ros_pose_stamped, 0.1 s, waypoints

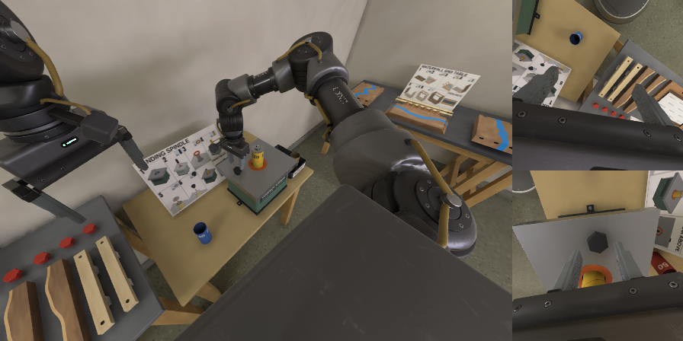R 543 -307 266, 0 0 -100, 97 23 0, 48. L 404 29 543, 0 0 -100, -42 91 0, 110. Base. Camera 110 -51 783, 51 -42 -75, -64 -77 0
right_pose: {position: {x: 0.5435, y: -0.3069, z: 0.2656}, orientation: {x: -0.621, y: -0.784, z: 0.000, w: 0.000}}
right_gripper: {position: 0.0480}
left_pose: {position: {x: 0.4038, y: 0.0289, z: 0.5432}, orientation: {x: 0.216, y: -0.976, z: -0.002, w: 0.000}}
left_gripper: {position: 0.1100}
base: {forward: 0.0000, left: 0.0000, turn_left: 0.000}

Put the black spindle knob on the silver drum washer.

right_pose: {position: {x: 0.5442, y: -0.3073, z: 0.2419}, orientation: {x: -0.621, y: -0.784, z: 0.005, w: 0.000}}
left_pose: {position: {x: 0.4040, y: 0.0294, z: 0.5430}, orientation: {x: 0.216, y: -0.976, z: -0.002, w: 0.001}}
base: {forward: 0.0003, left: 0.0000, turn_left: -0.001}
